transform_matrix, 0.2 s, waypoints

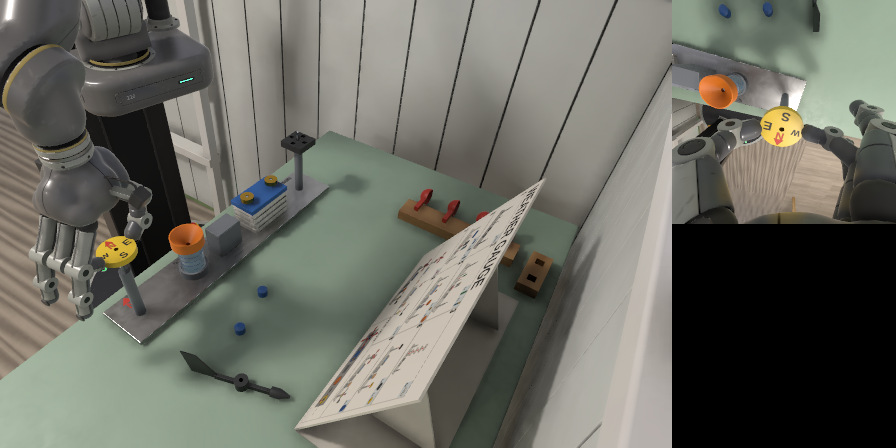R 526 -230 159, -1 4 -100, 41 -91 -4, 49, tips 0 -40 164, 30 94 176, 0 32 160, -30 95 176. Base. Camera 1083 -321 665, -53 51 -68, 67 74 4
matrix: 0.910 0.414 -0.013 0.526 0.414 -0.909 0.040 -0.230 0.004 -0.042 -0.999 0.159; gripper: 0.049; thumb: 0.000 -0.040 0.164; index: 0.030 0.094 0.176; middle: 0.000 0.032 0.160; ring: -0.030 0.095 0.176
base: 0.000 0.000 0.000

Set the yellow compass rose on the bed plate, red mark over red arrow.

matrix: 0.910 0.414 -0.013 0.524 0.414 -0.909 0.040 -0.230 0.005 -0.042 -0.999 0.155; gripper: 0.034; thumb: 0.000 -0.031 0.162; middle: 0.000 0.021 0.155; ring: -0.030 0.096 0.176
